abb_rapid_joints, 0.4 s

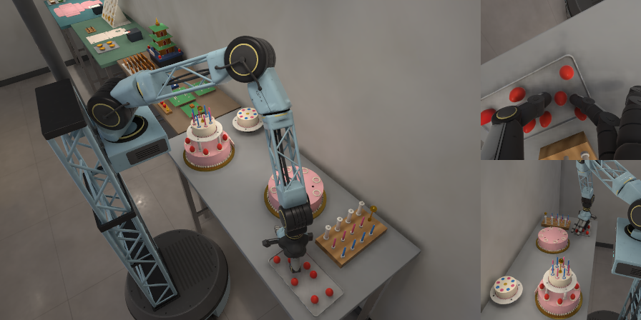R joints 39 66 -28 98 -123 -33 10, 391 -562 35, 2 4 -100, 42 91 4, 33, tips 0 -30 176, 30 122 159, 0 27 178, -30 122 159. Torso joints 767. Camera 21 -992 1075, 32 65 -69, 86 -50 -8
MoveAbsJ [39.3,66.0,-27.9,98.5,-122.6,-33.2,10.2], vmax, fine, tool0;
g_MoveTo 33.1;
Set_thumb [0.0,-29.7,175.8];
Set_index [30.3,122.1,159.3];
Set_middle [0.0,26.7,178.2];
Set_ring [-30.3,122.1,159.3];
Set_torso [766.6];

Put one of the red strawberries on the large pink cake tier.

g_MoveTo 17.2;
Set_thumb [0.0,-21.4,175.7];
Set_index [30.3,125.5,156.8];
Set_middle [0.0,18.1,178.2];
Set_ring [-30.3,125.5,156.8];
